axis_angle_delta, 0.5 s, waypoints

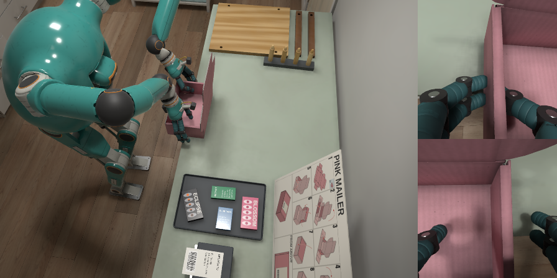R 471 -101 41, 32 -7 -94, 1 -100 8, 97, tips 0 -56 146, 12 58 147, -12 58 146. L 452 100 37, 56 -13 -82, -5 -99 12, 4, tips 0 14 144, 12 -6 146, -12 -7 146. Base. Camera 692 -752 1095, -11 50 -86, 99 16 -3

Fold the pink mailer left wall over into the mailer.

right position: -2.1 4.2 7.7; rotation: 0.18 0.46 -0.87 22.7; gripper: 10.0; thumb: 0.0 -0.3 -0.1; index: 0.0 0.1 0.0; middle: 0.0 0.0 0.0
left position: 0.0 -0.1 -0.6; rotation: 0.83 0.04 0.55 5.7; gripper: 0.1; thumb: 0.0 -2.1 -1.0; index: 0.0 1.8 -1.0; middle: 0.0 1.8 -0.9
base: 0.0 0.0 0.0
